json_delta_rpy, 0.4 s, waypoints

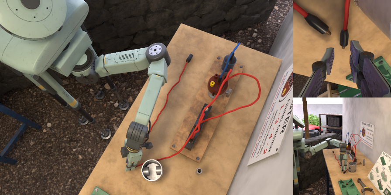R 616 -285 52, -7 -44 -90, 76 -61 24, 27. Camera 860 -307 1145, -28 28 -92, 87 48 -11

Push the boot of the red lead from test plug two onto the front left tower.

{"arm": {"position": {"x": 15.6, "y": -1.2, "z": -15.3}, "rotation": {"roll": 18.6, "pitch": 0.0, "yaw": -0.6}}}
